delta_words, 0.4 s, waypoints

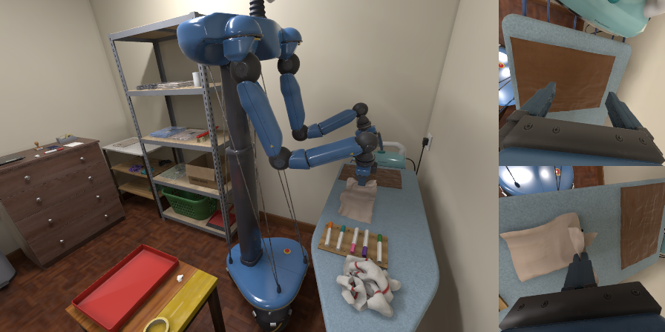R 444 491 842, 19 93 32, 46 -37 81, 2. L 617 462 1130, 29 94 -17, 82 -33 -47, 94. Base. Camera 1476, -3 41 91, 100 8 0

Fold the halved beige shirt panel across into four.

R left 23 down 11 near 39 tipaway 6 tipright 4 open 3 L left 1 B500500500
